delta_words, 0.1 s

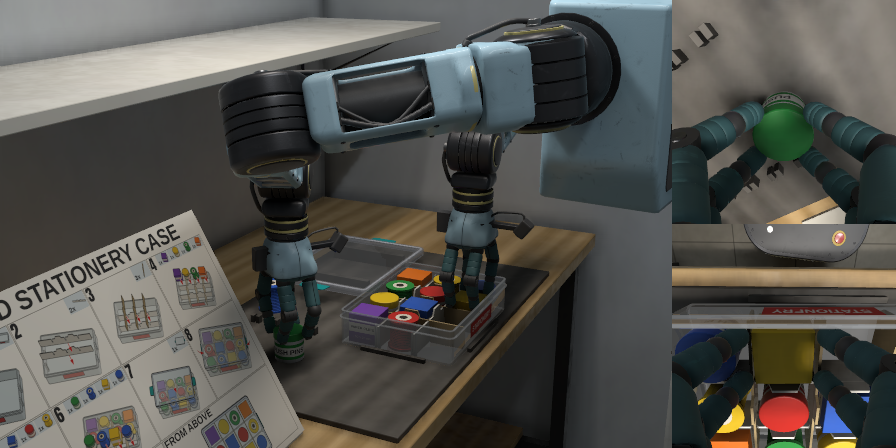R 196 517 1302, 0 100 0, -46 0 -89, 45, tips 19 -31 131, 19 30 131, -19 30 131, -19 -31 131. L -71 522 1194, 0 100 0, 46 0 -89, 25, tips 19 20 131, 19 -21 131, -19 -21 131, -19 19 131. Base. Camera 580, 0 30 95, 100 1 0

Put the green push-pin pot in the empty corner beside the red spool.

R left 3 up 27 away 10 ccw 3 open 2t500500500i500501500m500500500r500500500 L up 26 near 1 close 16t500494499i500510497m500510496r500491497 B500500500
